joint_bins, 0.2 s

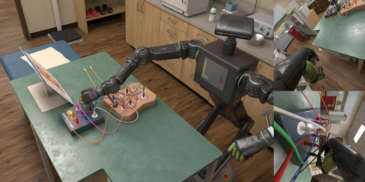R joints 87 29 -98 54 31 -64 20, 717 -386 990, 8 -80 -59, 99 11 -1, 0, tips 16 36 107, 20 48 107, 6 45 63, -10 43 56, -22 42 51. L joints 79 90 -56 101 109 -78 -23, 406 430 1107, 0 0 -100, -82 58 0, 12, tips 18 -28 106, 17 -66 108, 6 -44 74, -10 -41 66, -21 -39 60. Torso joints 427. Base. Camera 1148 742 1989, -45 -64 -62, -82 57 1

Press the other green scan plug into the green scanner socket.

128 132 136 128 138 133 126 0 128 128 128 128 129 129 128 128 128 128 128 128 128 128 128 128 128 128 128 128 128 128 32 128 128 128 128 128 128 128 128 128 128 128 128 128 128 128 128 128 128 128
